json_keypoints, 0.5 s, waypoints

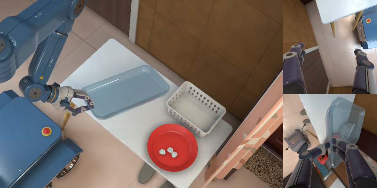R 298 -327 173, 53 -54 -66, 77 -1 63, 0, tips 0 -8 143, 12 7 147, -12 7 147. L 628 35 208, 9 -30 -95, -92 33 -19, 126, tips 0 75 145, 12 -74 147, -12 -74 147. Camera -133 -809 1541, 39 24 -89, 63 -77 7
{"right": {"points": [234.0, -262.3, 251.5, 289.9, -326.8, 166.6, 305.3, -327.0, 179.3], "thumb": [0.0, -7.6, 143.4], "index": [11.5, 6.5, 147.5], "middle": [-11.5, 6.6, 147.0]}, "left": {"points": [616.8, 70.8, 322.2, 560.5, 59.0, 194.0, 695.5, 11.0, 222.4], "thumb": [0.0, 75.1, 145.5], "index": [11.5, -74.1, 146.5], "middle": [-11.5, -74.1, 146.5]}}

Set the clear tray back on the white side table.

{"right": {"points": [238.3, -233.8, 193.8, 318.6, -259.0, 107.7, 332.1, -258.9, 122.6], "thumb": [0.0, 14.8, 130.4], "index": [11.5, -13.2, 137.5], "middle": [-11.5, -19.9, 130.6]}, "left": {"points": [617.0, 70.8, 322.1, 560.8, 58.9, 193.9, 695.8, 10.9, 222.4]}}
